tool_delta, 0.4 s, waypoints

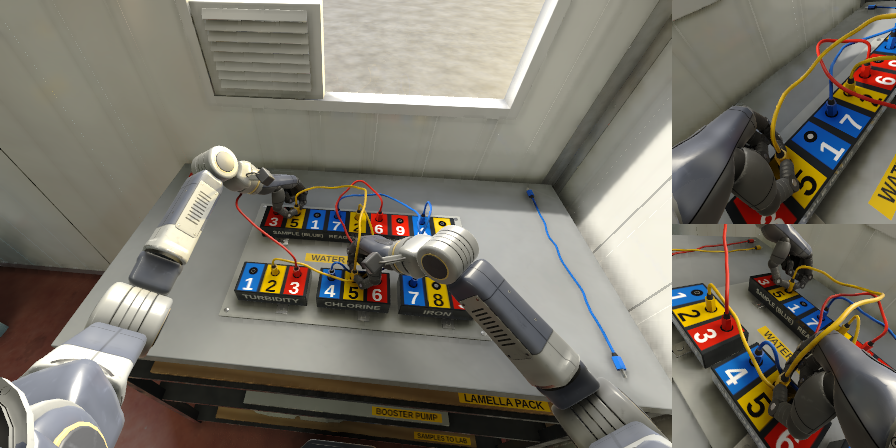R 39 535 347, -33 94 -9, -38 -5 92, 2, tips 20 34 107, 18 57 109, 6 45 63, -10 43 56, -22 42 50. L -96 536 539, 33 93 -16, -55 5 -83, 2, tips 20 -35 106, 18 -58 109, 6 -45 63, -10 -43 56, -22 -42 50. Base. Camera 1386, 0 73 68, 100 0 0

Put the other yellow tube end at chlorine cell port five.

R501501498500500500499t497497499i499506498m500500508r500498507l501498506 L501499497499500500498t498503500i500495498m500501510r500503507l501502508 B500500500
